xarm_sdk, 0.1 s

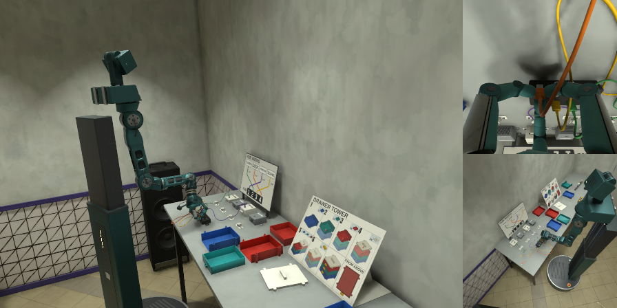R 351 -154 35, 24 -11 -97, 80 59 13, 10, tips 0 -16 137, 14 8 138, -5 3 133. Base. Camera -775 -1511 825, 71 67 -23, 68 -73 -6
arm.set_servo_cartesian([350.6, -154.4, 35.4, 172.2, 13.1, 124.7])
arm.set_gripper_position(55)
arm.move_thumb(0.0, -16.3, 137.5)
arm.move_index(14.4, 8.3, 137.8)
arm.move_middle(-5.4, 3.1, 132.9)
base.move(0.0, 0.0, 0.0)

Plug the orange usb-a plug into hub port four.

arm.set_servo_cartesian([355.7, -157.0, 38.5, 170.3, 16.2, 124.2])
arm.set_gripper_position(0)
arm.move_thumb(0.0, -9.3, 133.5)
arm.move_index(5.4, 3.3, 131.8)
arm.move_middle(-5.4, 3.1, 131.9)
base.move(-0.1, 0.0, 0.0)
